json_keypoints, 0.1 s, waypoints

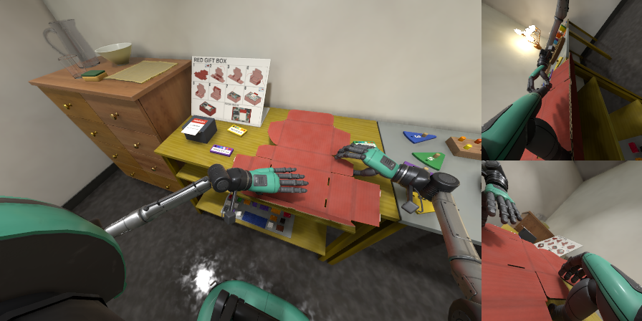R 641 -134 761, 33 66 -68, 21 65 73, 52, tips 15 13 124, 21 80 125, 4 80 125, -13 81 122, -27 83 109. L 470 74 736, 46 -14 -88, -23 93 -28, 96, tips 15 12 123, 27 -146 94, 4 -153 102, -17 -146 97, -39 -125 83. Base. Camera 169 33 1222, 60 30 -74, 37 -92 -8
{"right": {"points": [601.3, -213.3, 842.8, 633.2, -157.8, 735.1, 648.3, -111.0, 787.9], "thumb": [15.3, 12.9, 124.3], "index": [21.0, 80.2, 125.3], "middle": [4.4, 80.0, 125.1], "ring": [-12.6, 81.2, 121.7], "little": [-27.3, 82.9, 108.9]}, "left": {"points": [415.2, 90.9, 840.8, 457.0, 127.7, 719.8, 483.9, 19.5, 751.7], "thumb": [14.5, 12.0, 123.0], "index": [27.1, -146.3, 93.7], "middle": [3.9, -152.9, 102.1], "ring": [-17.3, -145.5, 97.2], "little": [-39.2, -125.2, 82.8]}, "base": [0.0, 0.0, 0.000]}

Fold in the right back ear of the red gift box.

{"right": {"points": [602.9, -208.8, 843.8, 634.0, -154.8, 735.1, 649.6, -107.3, 787.1], "thumb": [15.3, 13.6, 124.2], "index": [21.0, 79.9, 125.3], "middle": [4.3, 80.7, 125.1], "little": [-27.6, 83.4, 108.9]}, "left": {"points": [415.8, 91.5, 839.4, 457.6, 128.0, 718.2, 484.5, 19.9, 750.5], "thumb": [15.0, 12.0, 123.1], "index": [27.1, -146.6, 93.3], "middle": [3.8, -152.5, 102.3], "ring": [-17.2, -145.5, 97.2], "little": [-39.5, -125.7, 81.9]}, "base": [0.0, -0.2, 0.000]}
